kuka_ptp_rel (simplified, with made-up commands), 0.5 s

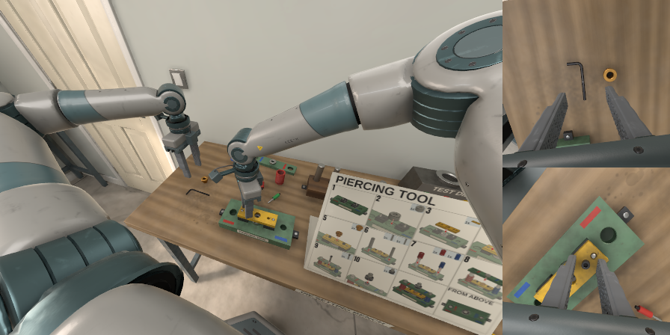R joints 117 -20 -115 94 -62 56 143, 405 228 931, 0 0 -100, 68 74 -1, 32. L joints -29 99 32 124 98 -88 -40, 422 482 990, 0 0 -100, 98 21 0, 60. Torso joints 686. Base. Head 31 41. Camera 127 47 1418, 64 38 -67, 51 -86 0

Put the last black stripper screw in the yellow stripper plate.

R: PTP_REL {A1 0.18, A2 5.87, A3 3.83, A4 -2.60, A5 0.87, A6 7.09, A7 -17.41}
L: PTP_REL {A1 -0.14, A2 0.20, A3 -0.02, A4 -0.07, A5 0.05, A6 0.18, A7 0.03}
